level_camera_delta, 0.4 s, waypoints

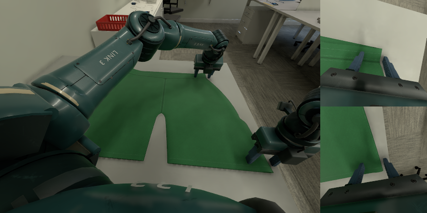R 283 382 173, 0 100 1, 99 1 -10, 55. L 207 378 599, 4 91 42, 99 0 -11, 55. Base. Head 35 45. Camera 1176, 0 71 71, 100 0 0

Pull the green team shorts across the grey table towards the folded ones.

R500503500500500500494 L500505500499500499494 B500500500
